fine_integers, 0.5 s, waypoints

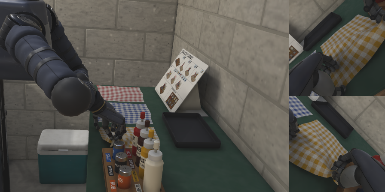R 374 -156 58, 4 1 -100, 98 20 4, 0, tips 16 44 122, 23 56 125, 6 56 124, -10 43 56, -22 42 51. L 348 26 15, 3 -1 -100, -100 6 -3, 45, tips 15 -18 124, 21 -78 125, 4 -78 125, -13 -79 122, -27 -81 109. Base. Camera 300 -1231 605, 15 93 -33, 99 -13 9
37355,-15561,5830,19741,24108,467,0,1588,4411,12181,2317,5620,12456,608,5557,12360,-1002,4341,5558,-2201,4188,5072,34850,2644,1485,-21427,22779,-393,4536,1533,-1798,12376,2078,-7839,12502,410,-7829,12495,-1274,-7884,12182,-2710,-8103,10932,0,0,0

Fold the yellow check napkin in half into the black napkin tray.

37319,-15580,5762,19809,24150,405,0,1685,5610,11672,2175,4903,12193,574,4976,12067,-1041,4300,5559,-2164,4188,5067,34675,2729,1244,-21310,22883,-409,1415,1626,-3993,11930,2076,-6543,12282,413,-7029,12369,-1274,-7059,12186,-2722,-7280,10932,-6,0,-2
